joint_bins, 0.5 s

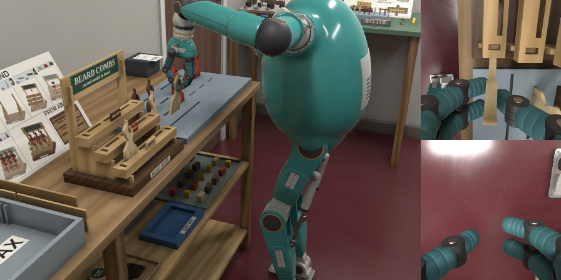R joints -3 60 -73 91 6 -31 -15, 19 -390 492, 2 -2 -100, 0 100 -2, 21, tips 0 -20 146, 12 18 146, -12 18 146. L joints 125 126 -108 127 -80 90 23, 283 462 1068, 13 3 -99, 99 -1 13, 2, tips 0 10 145, 12 -9 147, -12 -9 146. Torso joints 488. Base. Camera -377 1789 1586, 35 -83 -43, -92 -38 -1

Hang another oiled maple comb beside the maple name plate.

128 128 128 128 128 128 128 43 128 128 128 128 128 128 128 128 128 122 149 120 74 111 114 54 0 128 128 128 128 128 128 128 128 128 128 128 128 128
